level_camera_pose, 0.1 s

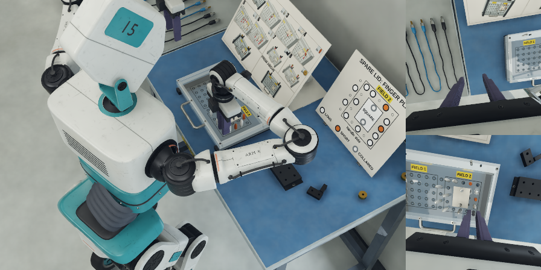R 17 1343 974, 0 100 0, 46 0 -89, 15. L -151 1273 1347, 0 100 0, 46 0 -89, 56. Base. Camera 1402, -3 82 58, 100 4 0
R504836493500600500546500411015 L462818587500600500546500411056 B500500500

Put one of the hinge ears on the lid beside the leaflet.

R504833493
